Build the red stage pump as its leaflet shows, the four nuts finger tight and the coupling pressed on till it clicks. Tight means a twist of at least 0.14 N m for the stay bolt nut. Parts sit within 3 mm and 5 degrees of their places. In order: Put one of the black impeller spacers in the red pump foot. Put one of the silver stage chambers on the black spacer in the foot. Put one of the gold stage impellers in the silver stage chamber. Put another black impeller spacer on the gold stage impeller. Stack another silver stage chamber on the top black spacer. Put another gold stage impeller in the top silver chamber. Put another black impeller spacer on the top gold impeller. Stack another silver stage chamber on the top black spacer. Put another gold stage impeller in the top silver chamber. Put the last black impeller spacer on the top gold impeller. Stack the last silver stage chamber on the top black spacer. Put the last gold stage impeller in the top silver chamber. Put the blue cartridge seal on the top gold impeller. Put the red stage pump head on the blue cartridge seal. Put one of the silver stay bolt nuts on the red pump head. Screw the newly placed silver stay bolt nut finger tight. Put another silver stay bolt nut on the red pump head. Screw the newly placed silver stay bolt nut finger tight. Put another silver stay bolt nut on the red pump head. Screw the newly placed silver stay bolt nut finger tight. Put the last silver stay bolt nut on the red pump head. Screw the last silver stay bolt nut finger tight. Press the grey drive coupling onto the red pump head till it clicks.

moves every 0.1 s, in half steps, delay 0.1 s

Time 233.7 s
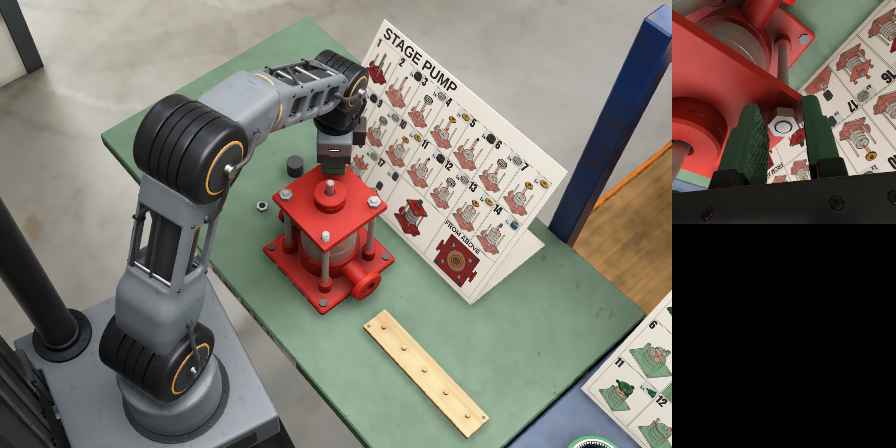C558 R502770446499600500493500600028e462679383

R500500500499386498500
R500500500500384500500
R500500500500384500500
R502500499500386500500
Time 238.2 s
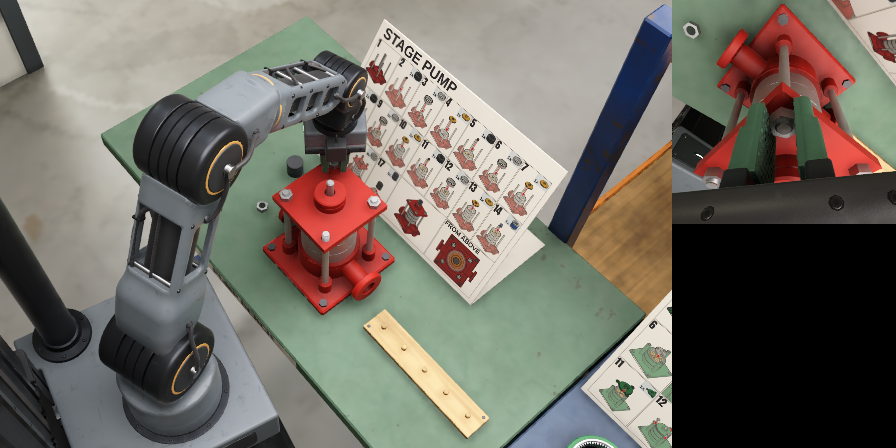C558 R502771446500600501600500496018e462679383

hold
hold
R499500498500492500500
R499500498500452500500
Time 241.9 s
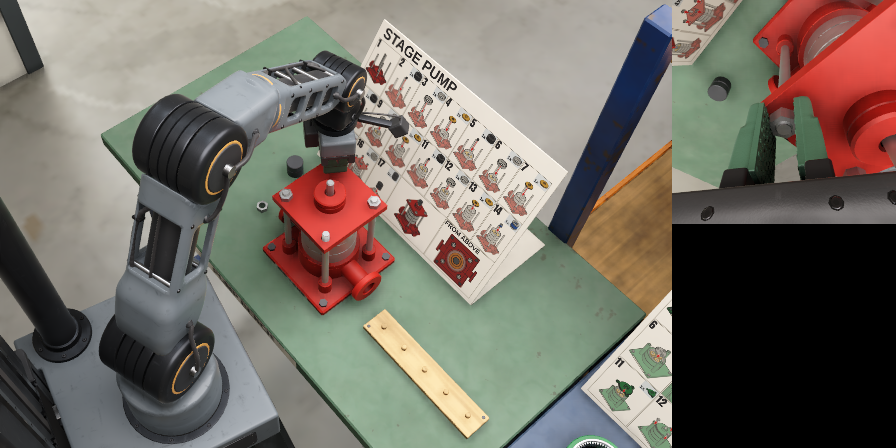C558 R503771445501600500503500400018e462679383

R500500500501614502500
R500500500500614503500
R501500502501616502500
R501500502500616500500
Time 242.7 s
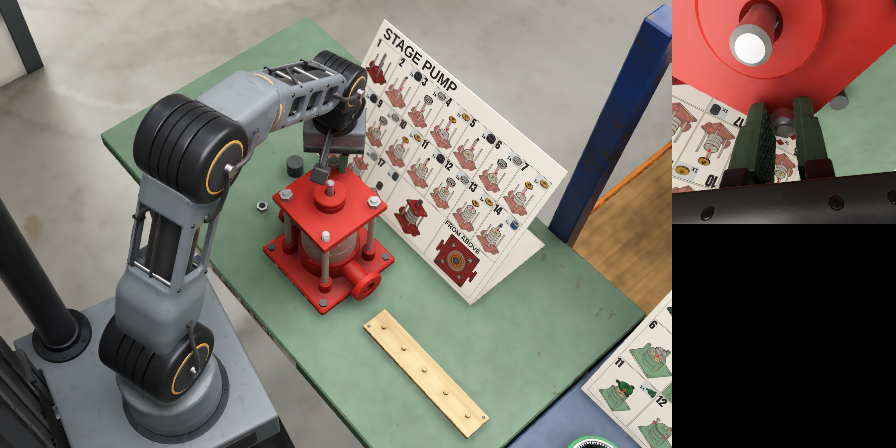C558 R502771445500600499401500514018e462679383

R501500502501616502500
R501500502501616502500
R501500502501616502500
R501500502501616502500
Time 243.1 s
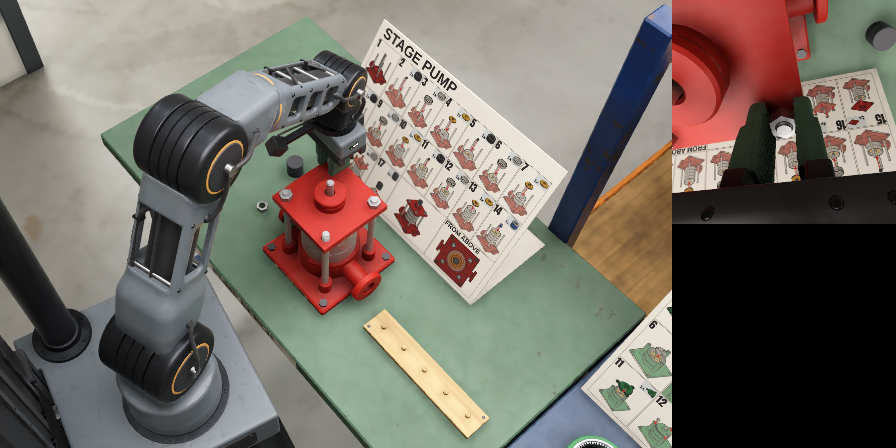C558 R502771445500600499447500585018e462679383

R501500502501616502500
R501500502501614502500
R501500502501616502500
R503500500501616502500
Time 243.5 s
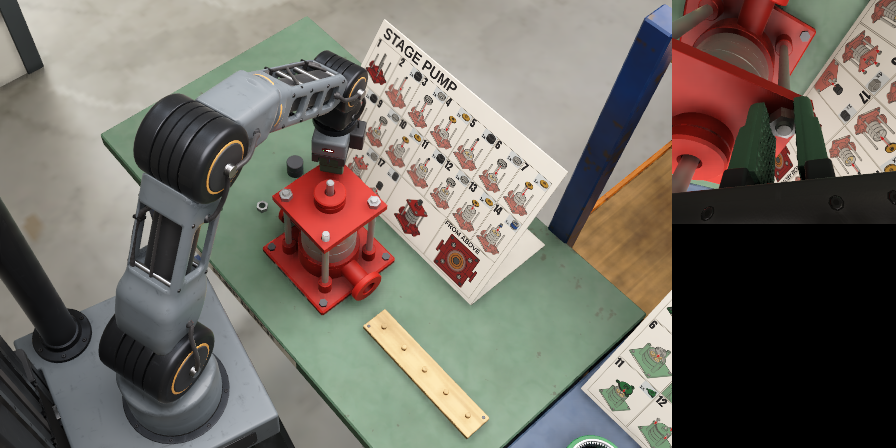C558 R502771445499600500530500595018e462679383

R503500500501616502500
R503500500500614500500
R503500500500614500500
R503500500500614500500
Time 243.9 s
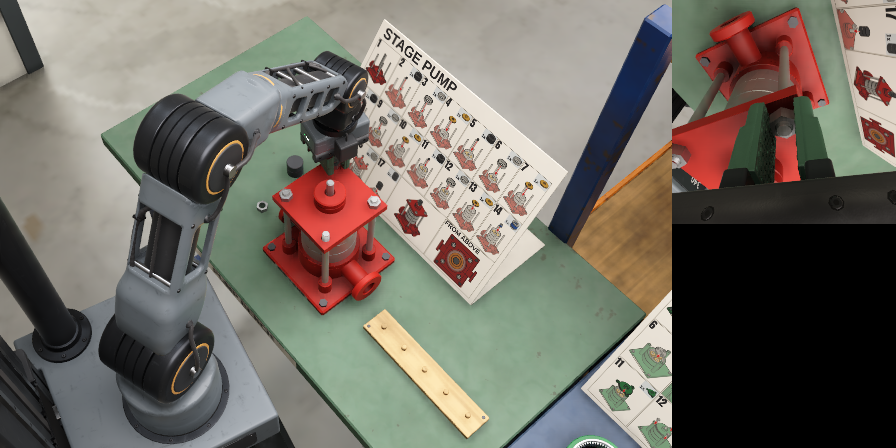C558 R502771446500600500593500538018e462679383

R502500499500608500510
R500500500500568500500
hold
hold
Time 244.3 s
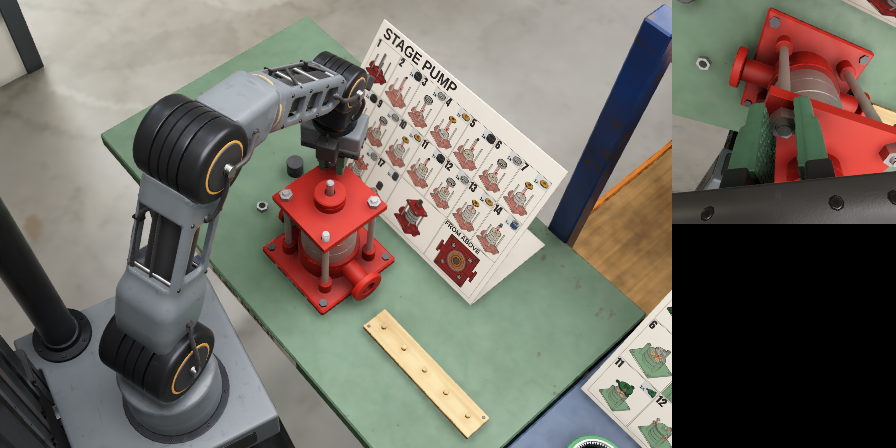C558 R502771446500600500594500467018e462679383

R500500500500500500500
hold
R502500499500492500500
R500500500500452500500
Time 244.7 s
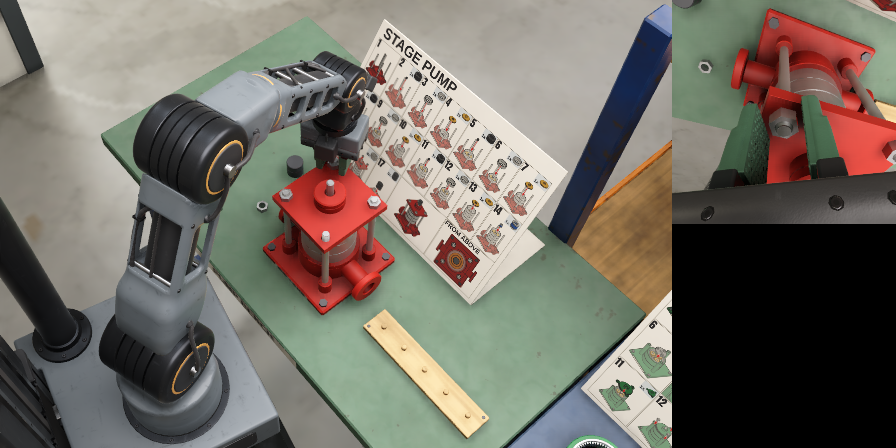C558 R502771446500600500594500466028e462679383

R500500500500408500500
R500500500500388500500
R500500500500386500500
R500500500500386500500
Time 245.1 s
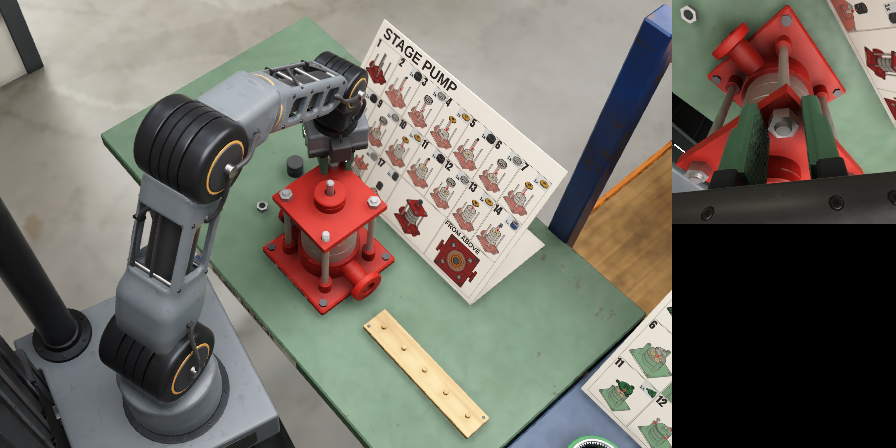C558 R502771446500600501595500533028e462679383

R500500500502384499500
R500500500502384499500
R502500499499386498500
R502500499499386498500
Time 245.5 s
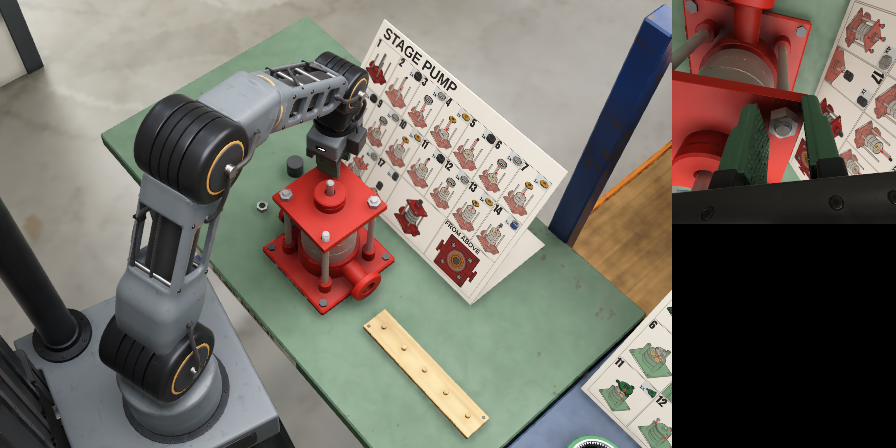C558 R502771446499600501535500593028e462679383

R500500500500384500500
R499498498500384500500
R500500500499384498500
R500500500499386498500
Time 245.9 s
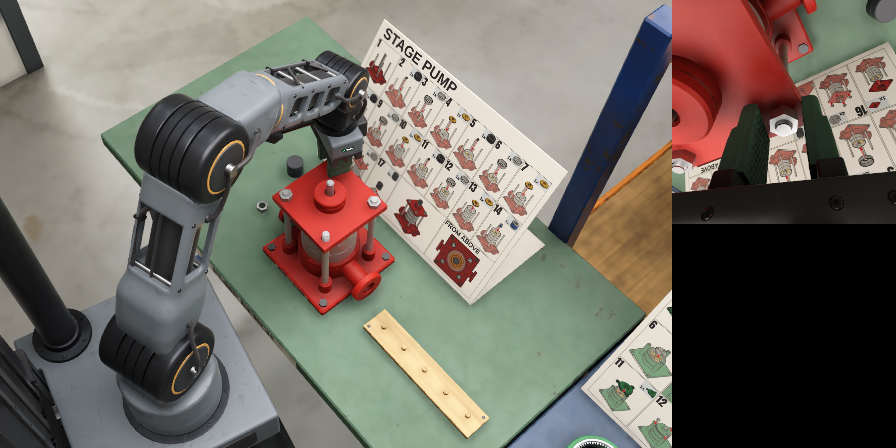C558 R502771445499600500451500587028e462679383

R500500500500386500500
R500500500500386500500
R500500500500386500500
R500500500500384500500
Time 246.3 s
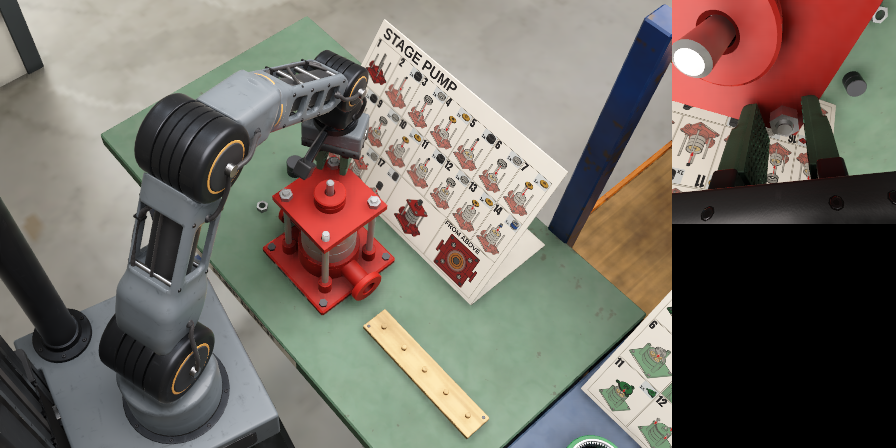C558 R503771446500600499402500519028e462679383

R500500500500384500500
R500500500500384497500
R500500500500386497500
R500500500500386500500
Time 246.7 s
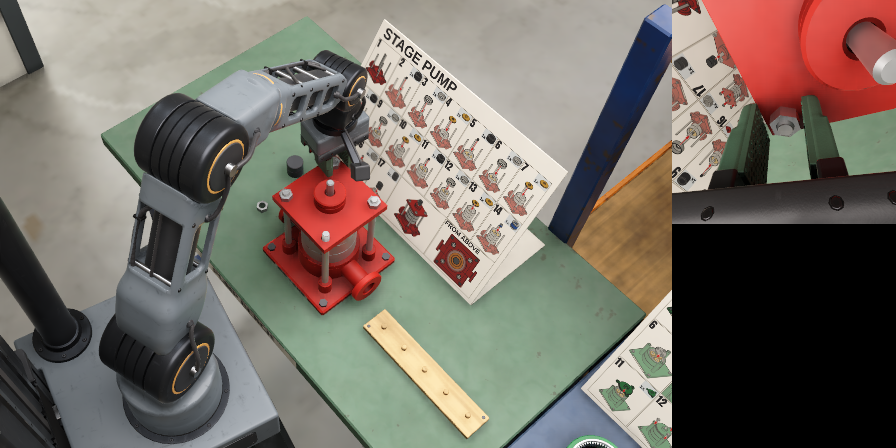C558 R502771446501600499423500436028e462679383

R500500500500386500500
R500500500500384500500
R500498500500392500472
R502500499502434499500
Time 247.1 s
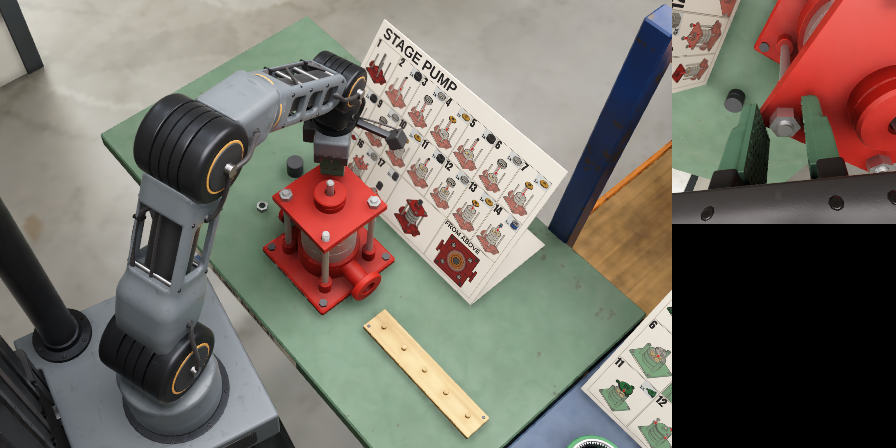C558 R502771446500600500498500400028e462679383

R502500499502476499500
hold
hold
hold
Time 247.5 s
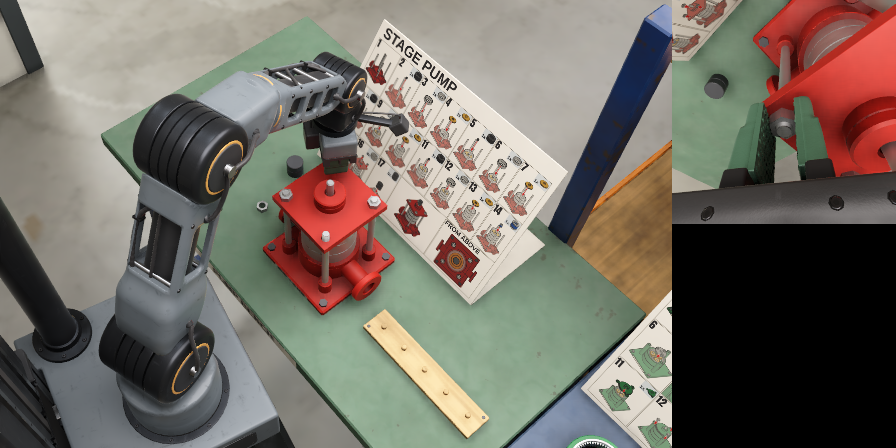C558 R503771445501600500518500402018e462679383

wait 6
R500498500500544500500
R500498500498588501500
R500498500498604501500
R500498500500604500500
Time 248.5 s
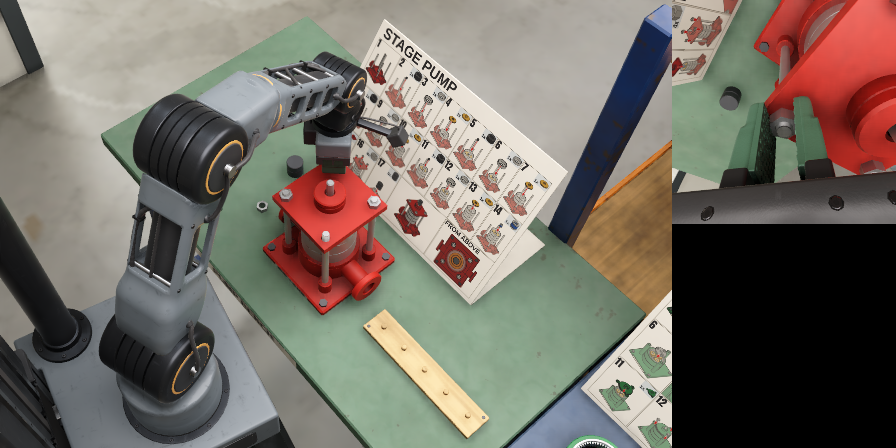C558 R503771445501600500485500401018e462679383

R500498503500604500500
R500498503501604502500
R500498503501604502500
R500498503501604502500
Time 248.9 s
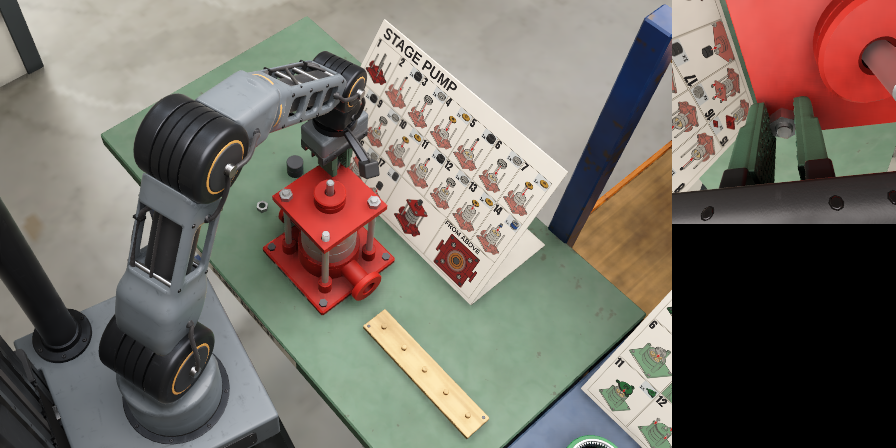C558 R503771445501600499419500441018e462679383

R500498503501604502500
R501498502501604502500
R501498502501604502500
R501498502501604502500
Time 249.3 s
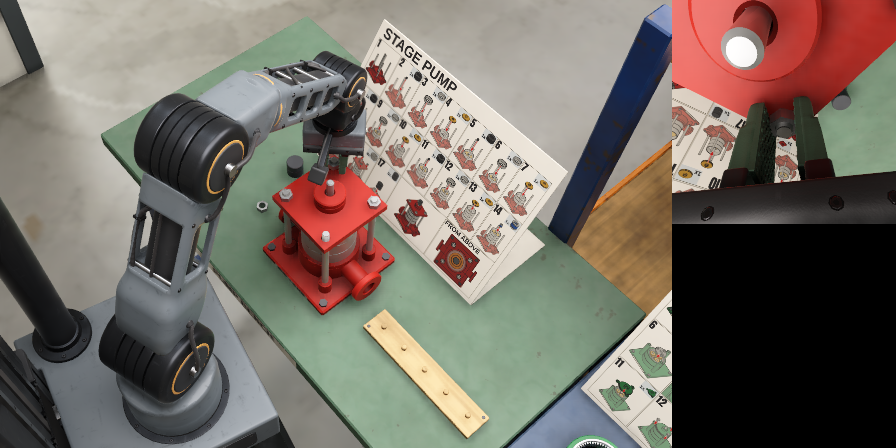C558 R502771445500600499401500516018e462679383

R503498503501606502500
R503498503501606502500
R503498503501604502500
R503498503501604502500
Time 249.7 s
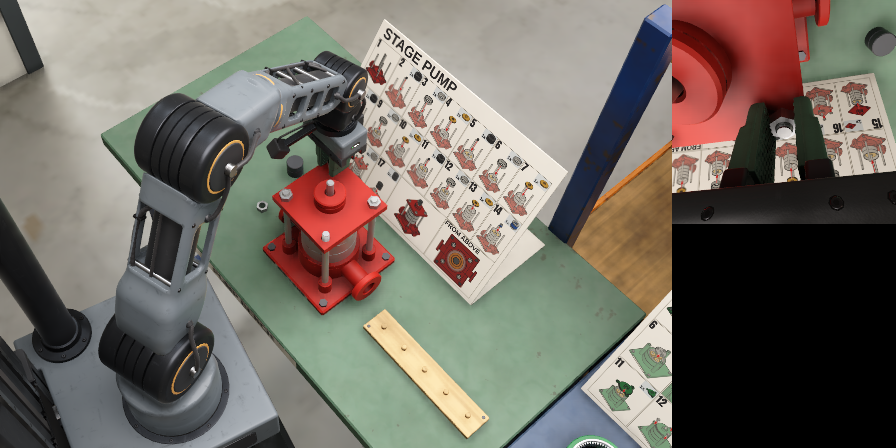C558 R502771445499600499442500582018e462679383

R503498503502604499500
R503498503502600499500
R501498502502580499500
R503498500502554499500
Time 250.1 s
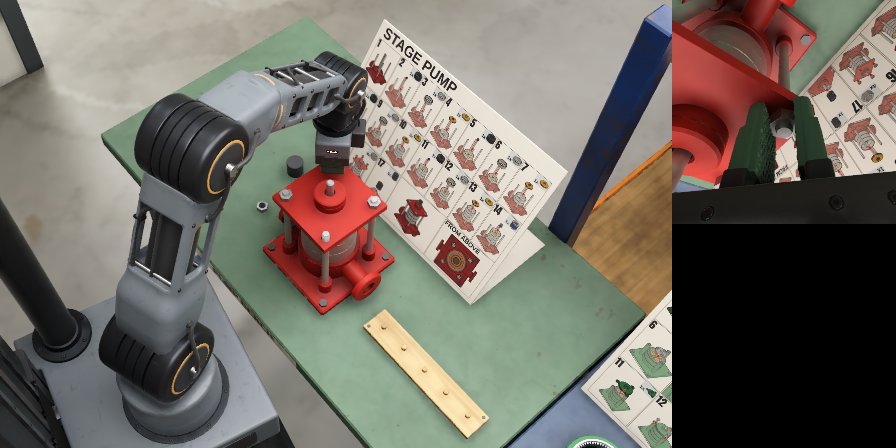C558 R502771445499600500516501599018e462679383

R503498500502528499500
hold
hold
R503498500500514500500
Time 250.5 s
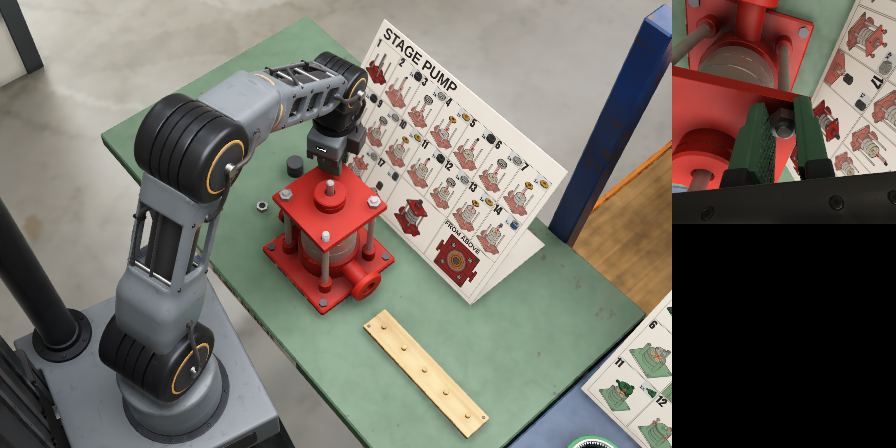C558 R502771446499600500541500591018e462679383

R503498500500524500500
R503498500500518500500
hold
hold
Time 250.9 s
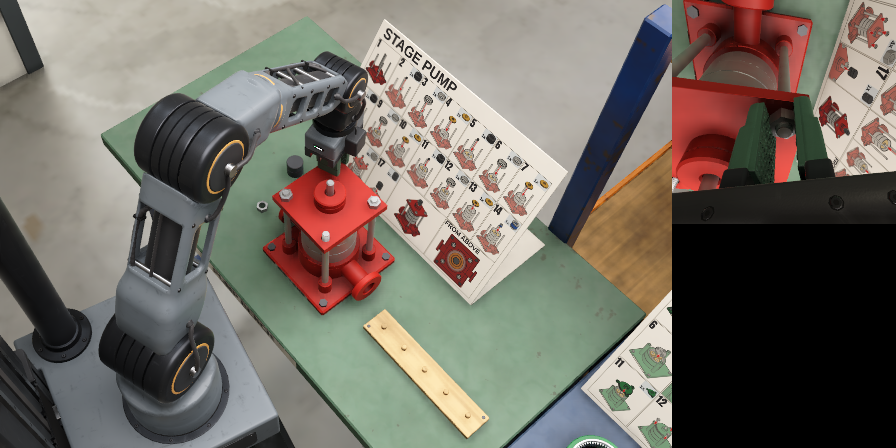C558 R502771446499600500551500586018e462679383

R503496500502506499500
R503496500502510499500
R503498500500508500500
hold
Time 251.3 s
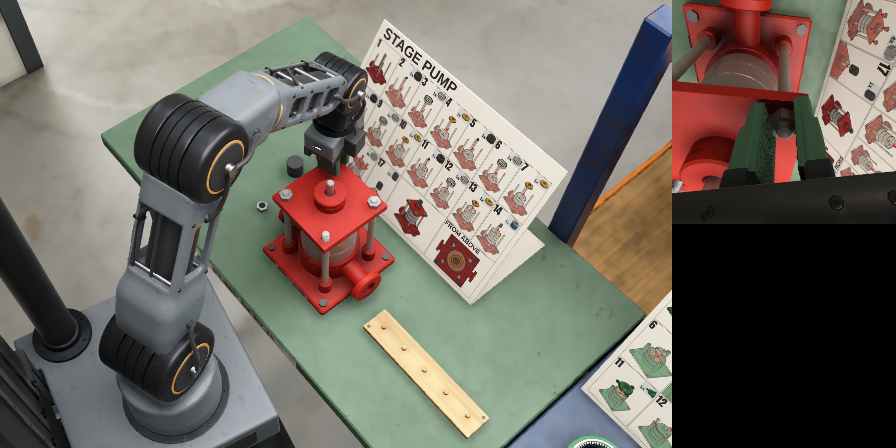C558 R502771446499600500555500584018e462679383

hold
R500500500
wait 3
R500500500500500500511
hold
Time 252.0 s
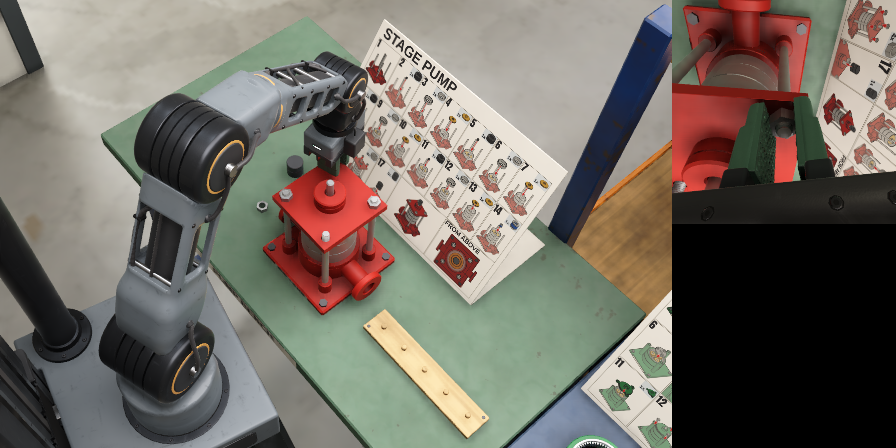C558 R502771446499600500556500583018e462679383

hold
hold
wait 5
R502502499
hold
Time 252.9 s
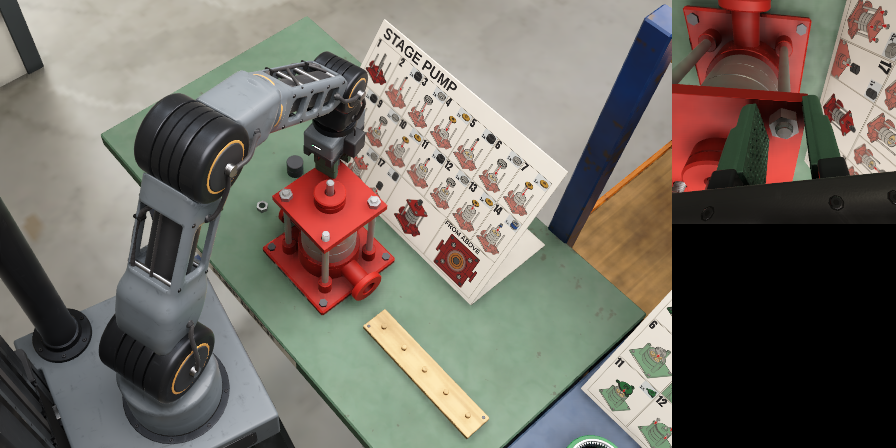C558 R502771446499600500556500583029e462679383

R500500500
hold
R500498500
R500482500
R496462501
R464462507500498500500
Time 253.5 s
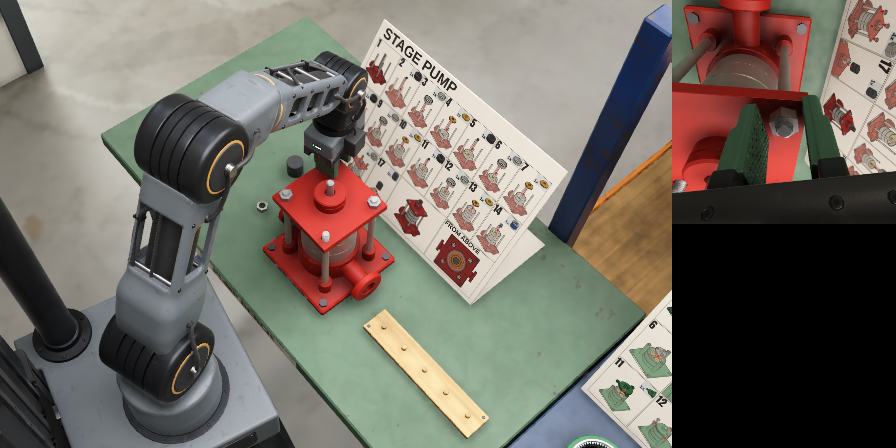C558 R502770446499600500556500583029e462679383

R425478517500496500500
R406508523500496500500
R408538522500496500500
R425570517501494502500
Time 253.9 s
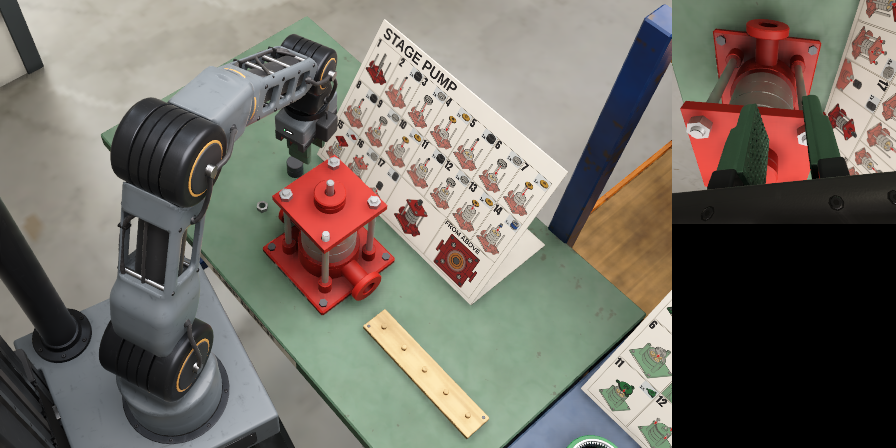C558 R489766449500600500554500584029e456676380

R444592514501494502500
R458604510500496500500
R465608509500496500500
R472608508501496502500
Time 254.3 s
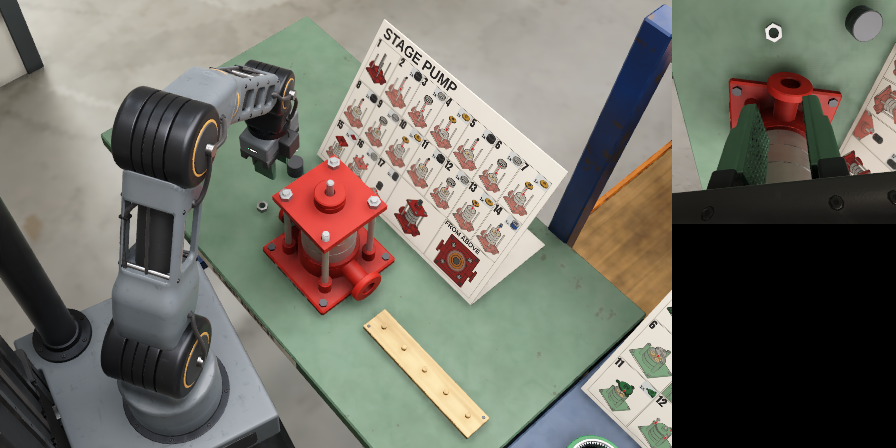C558 R475784452500600500551500586029e455680389

R478606506501496502500
R484586503500496500500
R490558501500496500500
R496530501
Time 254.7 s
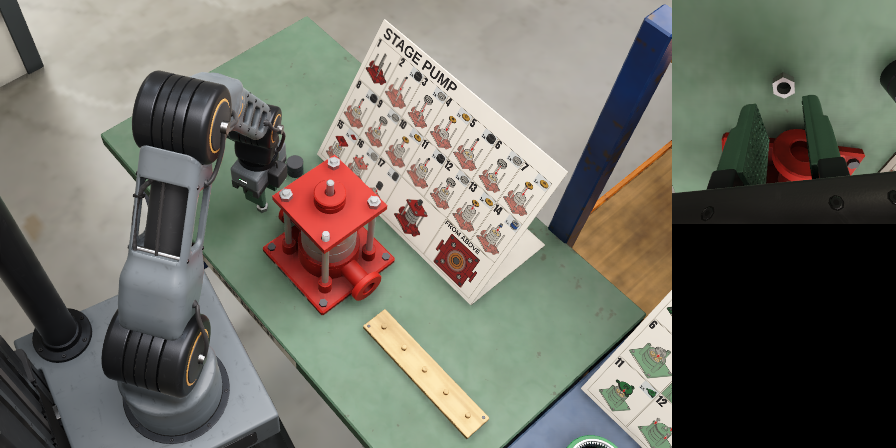C558 R470806453500600500548500588029e457688402

hold
hold
R500500500
hold
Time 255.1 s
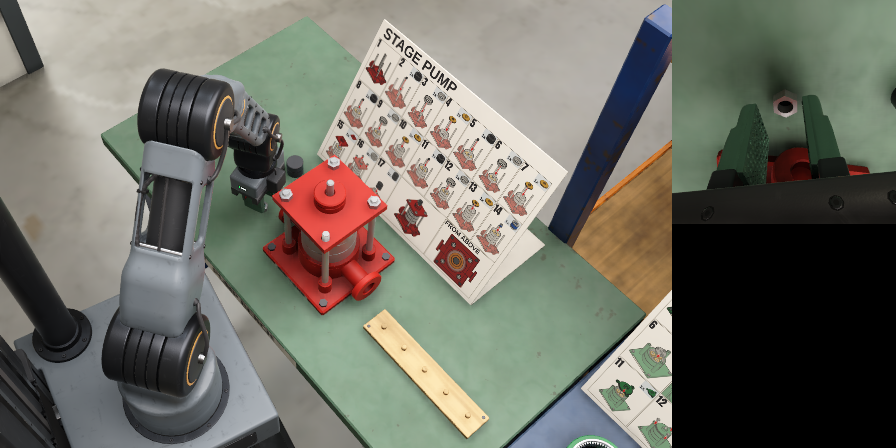C558 R469810453499600500547500588029e457690405

R502508499500512500500
R503518500500526500500
R503528500500522500500
R501530502500510500500
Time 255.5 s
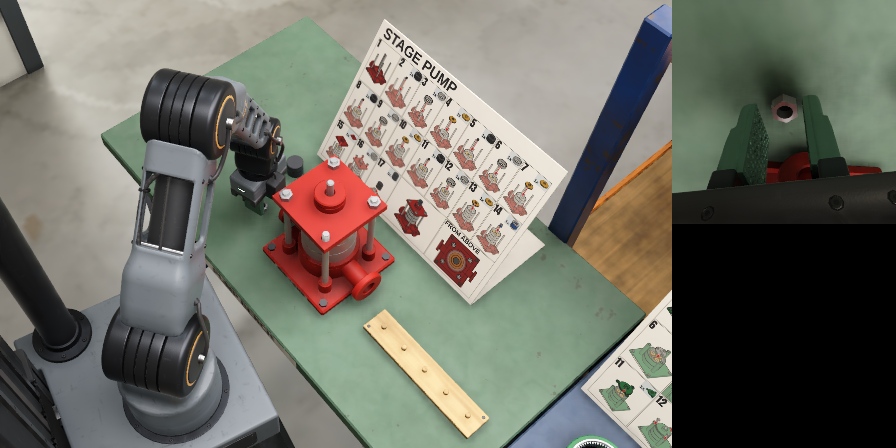C558 R470813453499600500557500582029e458691406

R500520500
hold
hold
R500500500500500500471
hold
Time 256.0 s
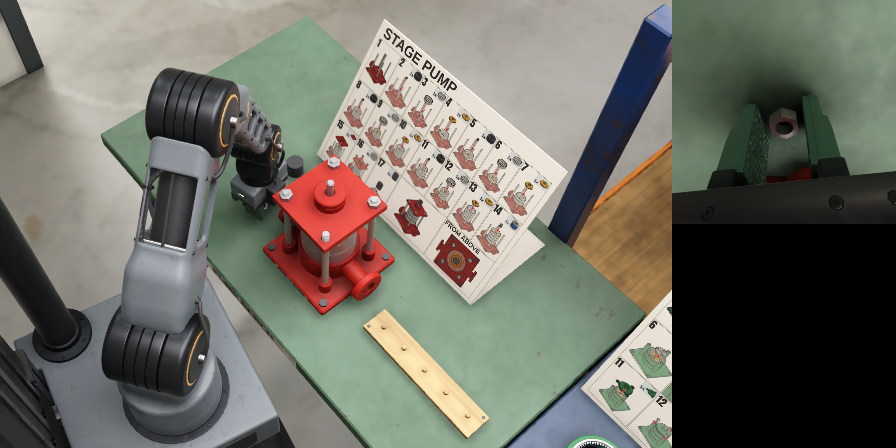C558 R470816453499600500559500581029e458694408

hold
hold
hold
hold
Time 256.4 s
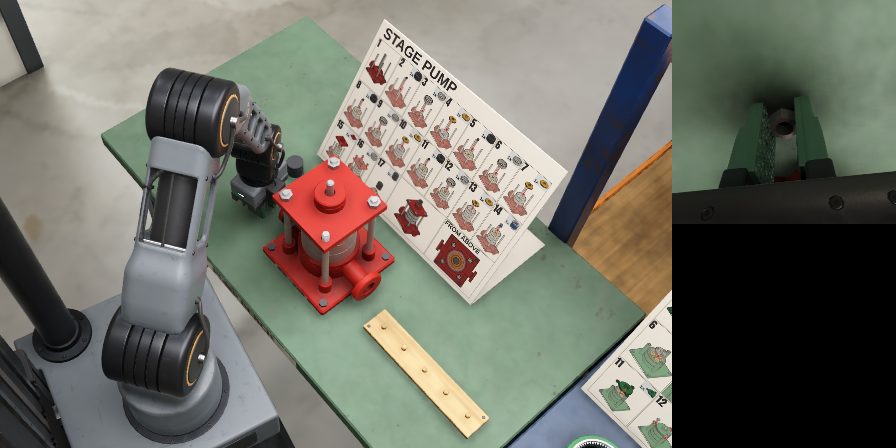C558 R470816453499600500559500581018e458694408

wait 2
R502478499500492500500
R502454496500478500500
R505438490500450500500
R508432488500426500500
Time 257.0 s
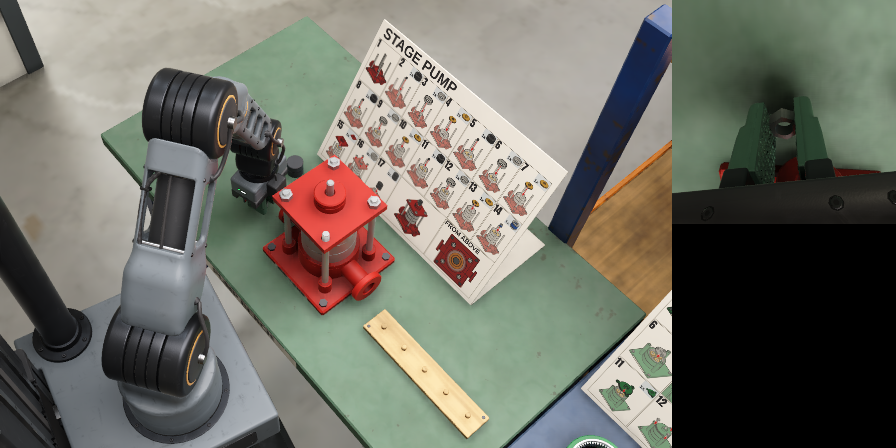C558 R470811453499600500553500585018e458691405

R509430487500414500500
R508430485500412500500
R509430487499412498500
R509428487499412498500
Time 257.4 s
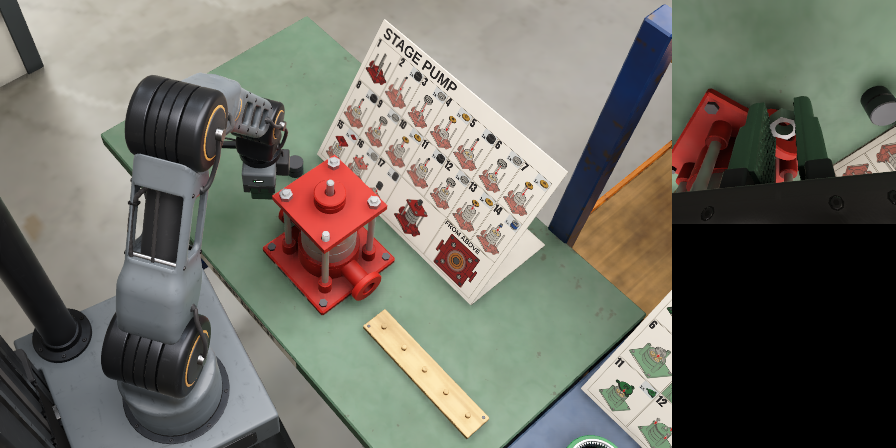C558 R472796450499600500494499600018e456683394

R509430487500412500500
R508432485500412500500
R510434484499410498500
R511436482499410498500
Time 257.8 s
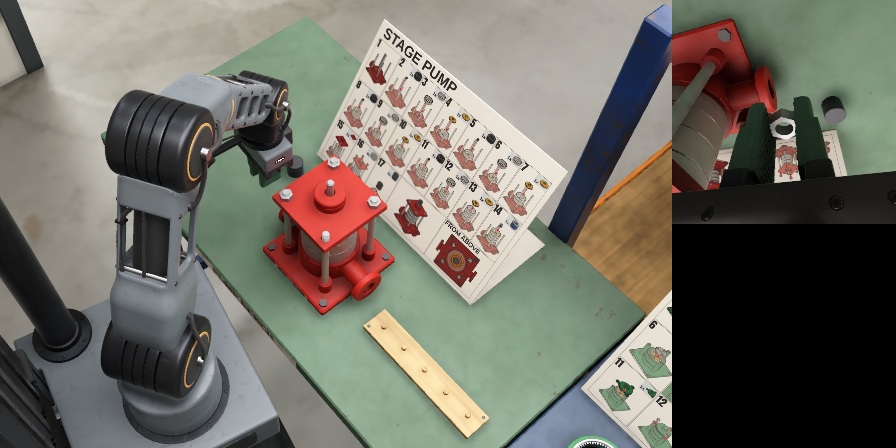C558 R474781447499600500434499575018e453677383

R513440481500412500500
R516446478500412500500
R519450476499412498500
R519456473499412498500
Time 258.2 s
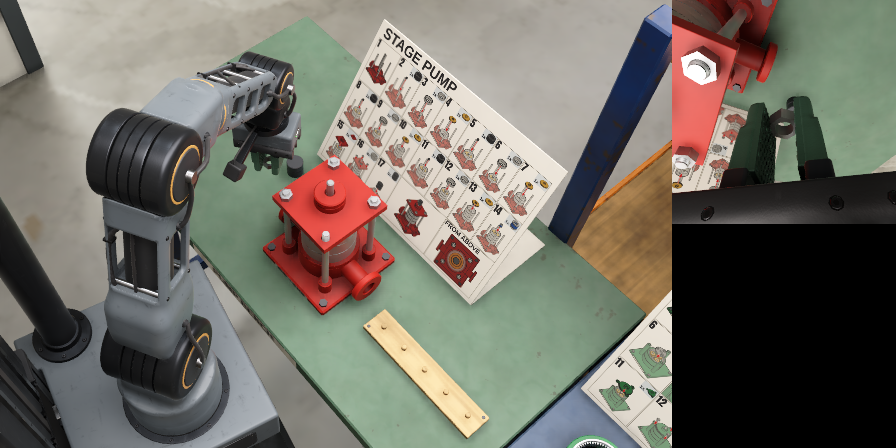C558 R477767443499600500401499517018e451674374

R521462469499412498500
R522468465500412500500
R527476461500412500500
R529484457499412498500
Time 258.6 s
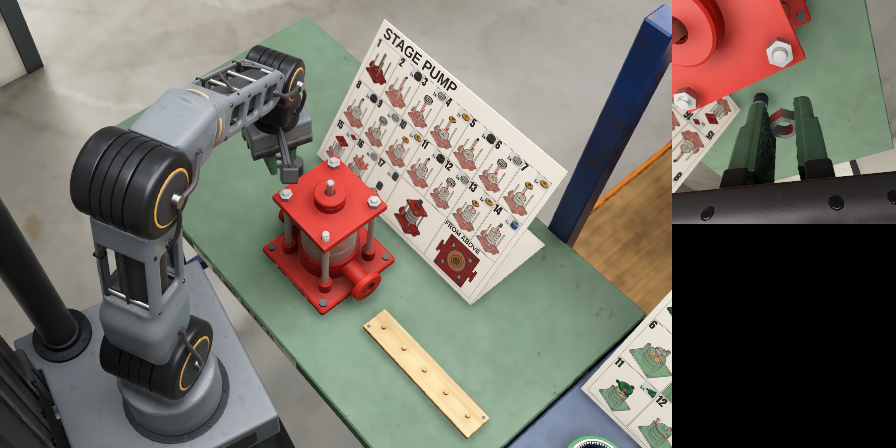C558 R481758436500600500412500452018e449672366

R532494451500410497500
R536502447502410499500
R539508445499412498500
R540510442499412498500
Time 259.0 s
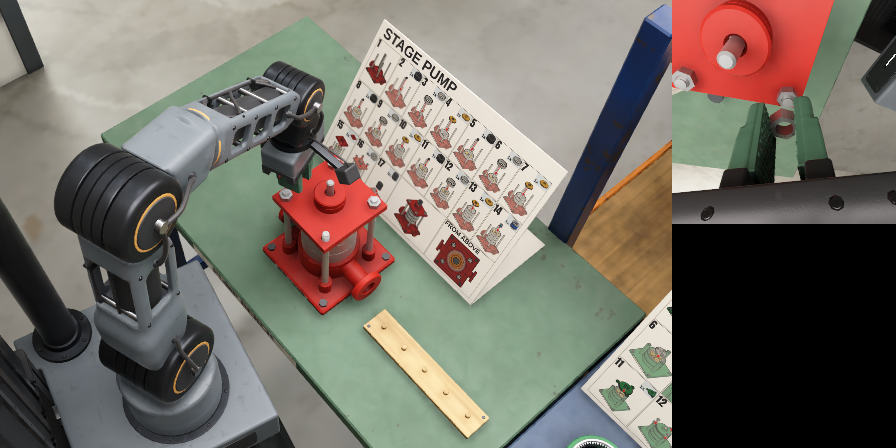C558 R489757426500600500462501408018e447672360

R540512442499410498500
R538514446499414498500
R528520460499426498500
R516522476499440498500
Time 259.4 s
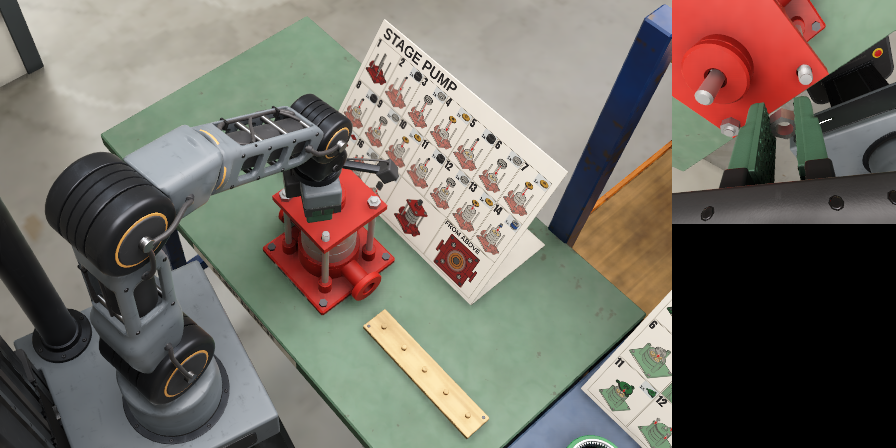C558 R497759413500600500526500404018e445671357

R506516489499466498500
R503506497500488500500
hold
hold
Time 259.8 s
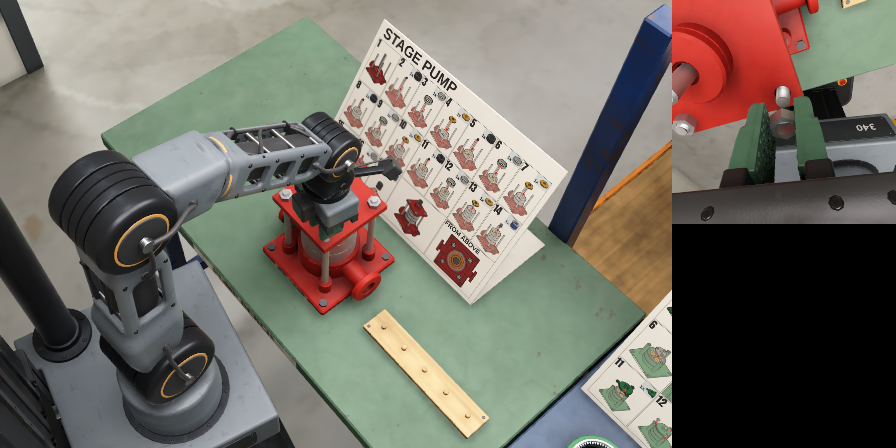C558 R499763410500600500553500415018e446671357

R498514501
R501528502
R501526502
R500520500
